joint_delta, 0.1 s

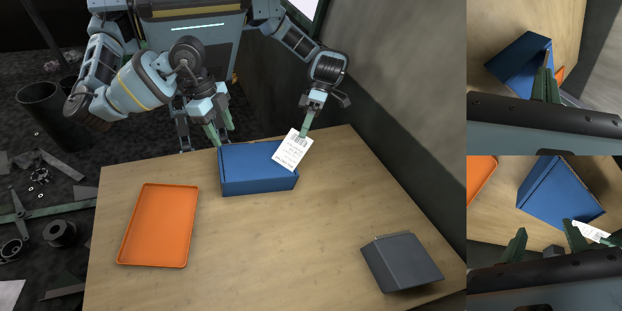R joints 94 20 -56 106 65 -100 31, 512 -29 1056, 31 28 -91, -67 74 0, 59. L joints 56 51 -26 118 67 -64 -92, 537 216 1003, 56 -55 -62, 44 -44 78, 0. Torso joints 444. Base. Camera 907 -151 1483, -58 22 -78, 33 95 3

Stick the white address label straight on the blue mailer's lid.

R500500500500500500500471 L466485508563381518619501 B500500500
